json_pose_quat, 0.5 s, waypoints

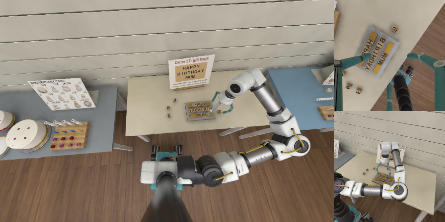R 412 -327 195, 0 0 -100, -99 -11 0, 107, tips 0 -60 200, 52 30 200, -52 30 199. Base. Camera 112 -9 922, 36 1 -93, 1 -100 -1
{"arm": {"position": [0.412, -0.327, 0.195], "rotation": [0.002, -0.744, 0.668, 0.000], "gripper": 0.107, "thumb": [0.000, -0.060, 0.200], "index": [0.052, 0.030, 0.200], "middle": [-0.052, 0.030, 0.199]}, "base": [0.000, 0.000, 0.000]}

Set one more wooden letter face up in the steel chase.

{"done": true}
